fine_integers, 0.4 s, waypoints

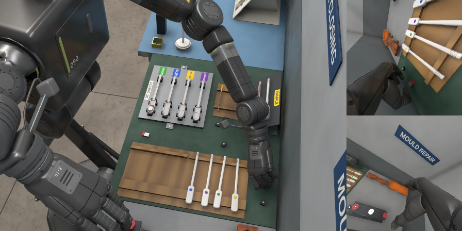R 312 -384 493, 0 0 -100, 100 0 0, 96, tips 15 -12 123, 21 106 124, 4 106 125, -13 107 122, -28 104 102. L 588 45 22, 55 5 -83, -2 100 4, 13, tips 17 -27 107, 17 -66 108, 7 -43 74, -10 -40 66, -21 -39 59. Base. Camera 532 -590 1102, -22 56 -80, 93 36 0
31240,-38360,49341,-22190,-22190,-12,9600,1495,-1203,12307,2111,10564,12424,395,10632,12533,-1254,10668,12163,-2815,10435,10223,58783,4501,2227,-81,25551,639,1261,1744,-2725,10663,1737,-6624,10827,664,-4347,7398,-1010,-3983,6609,-2114,-3916,5938,0,0,0

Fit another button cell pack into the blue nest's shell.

31125,-38320,49383,-22211,-22209,-14,9600,1492,-1201,12307,2112,10562,12425,393,10631,12533,-1256,10666,12164,-2816,10434,10224,59652,4353,1607,-583,25306,172,1258,1752,-2705,10665,1734,-6669,10821,664,-4351,7360,-1017,-3974,6606,-2080,-3914,5935,-67,31,3
